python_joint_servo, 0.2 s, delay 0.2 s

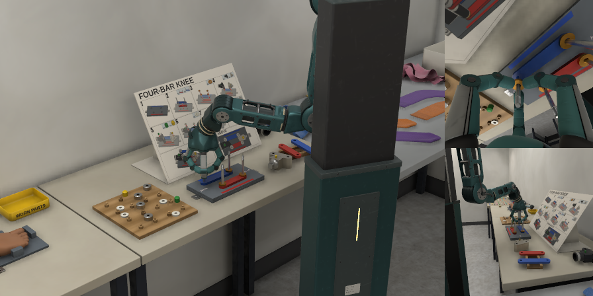R joints -70 -3 104 -19 -65 -151, 229 312 47, 1 -1 -100, -73 -69 0, 17, tips 0 -17 136, 14 8 136, -15 9 136. Torso joints 811. Base. Camera -1654 836 1052, 87 -27 -42, -30 -95 -1
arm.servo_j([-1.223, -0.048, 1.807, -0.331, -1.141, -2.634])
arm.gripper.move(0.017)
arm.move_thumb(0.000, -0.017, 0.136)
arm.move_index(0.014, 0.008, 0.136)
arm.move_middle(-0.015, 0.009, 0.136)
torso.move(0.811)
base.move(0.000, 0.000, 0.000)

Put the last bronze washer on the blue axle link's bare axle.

arm.servo_j([-1.223, -0.050, 1.727, -0.346, -1.061, -2.603])
arm.gripper.move(0.002)
arm.move_thumb(0.000, -0.015, 0.135)
arm.move_index(0.012, 0.006, 0.135)
arm.move_middle(-0.013, 0.006, 0.135)
